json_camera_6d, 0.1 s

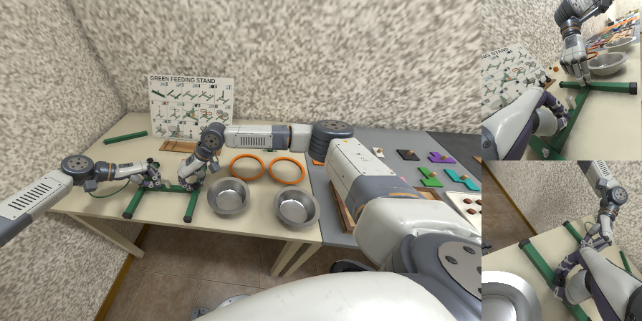R -169 92 619, 3 68 73, -97 20 -15, 20, tips 15 27 124, 24 61 125, 7 63 125, -10 40 60, -21 40 54. L -318 90 629, 41 65 64, -69 68 -24, 0, tips 15 -44 123, 24 -50 125, 6 -50 123, -10 -43 56, -22 -42 51. Base. Head -20 46. Camera 1403, 0 -69 -72
{"right": {"position": [-0.169, 0.092, 0.619], "rotation": [0.250, 0.701, -0.668, -0.968, 0.204, -0.147], "gripper": 0.020, "thumb": [0.015, 0.027, 0.124], "index": [0.024, 0.061, 0.125], "middle": [0.007, 0.063, 0.125], "ring": [-0.010, 0.040, 0.060], "little": [-0.021, 0.040, 0.054]}, "left": {"position": [-0.318, 0.090, 0.629], "rotation": [0.592, 0.341, -0.730, -0.692, 0.679, -0.244], "gripper": 0.000, "thumb": [0.015, -0.044, 0.123], "index": [0.024, -0.050, 0.125], "middle": [0.006, -0.050, 0.123], "ring": [-0.010, -0.043, 0.056], "little": [-0.022, -0.042, 0.051]}, "base": [0.000, 0.000, 0.000], "head": [-0.346, 0.806]}

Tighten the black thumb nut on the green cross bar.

{"right": {"position": [-0.169, 0.091, 0.621], "rotation": [-0.096, 0.727, -0.680, -0.995, -0.051, 0.087], "gripper": 0.005, "thumb": [0.017, 0.037, 0.122], "index": [0.023, 0.055, 0.124], "middle": [0.006, 0.056, 0.123], "ring": [-0.010, 0.041, 0.057], "little": [-0.021, 0.041, 0.053]}, "left": {"position": [-0.320, 0.098, 0.636], "rotation": [0.593, 0.333, -0.733, -0.694, 0.673, -0.255], "gripper": 0.000, "thumb": [0.016, -0.053, 0.120], "index": [0.022, -0.044, 0.123], "middle": [0.006, -0.046, 0.123], "ring": [-0.010, -0.043, 0.056], "little": [-0.022, -0.042, 0.051]}, "base": [0.000, 0.000, 0.000], "head": [-0.345, 0.806]}
